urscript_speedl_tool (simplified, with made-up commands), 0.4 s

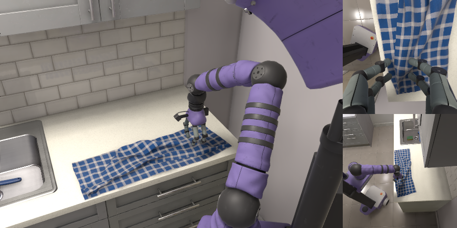R 98 865 1084, 1 100 -1, -38 1 92, 36, tips 19 -26 146, 18 26 147, -18 26 147, -18 -26 147. Camera 1860, 0 57 82, 100 0 0

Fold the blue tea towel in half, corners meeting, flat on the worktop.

speedl(in_tool([0.198, 0.006, 0.033, -0.01, 0.00, 0.30]), a=5)
rq_move(182)
set_thumb([0.000, 0.000, 0.000])
set_index([0.000, 0.000, 0.000])
set_middle([0.000, 0.000, 0.000])
set_ring([0.000, 0.000, 0.000])
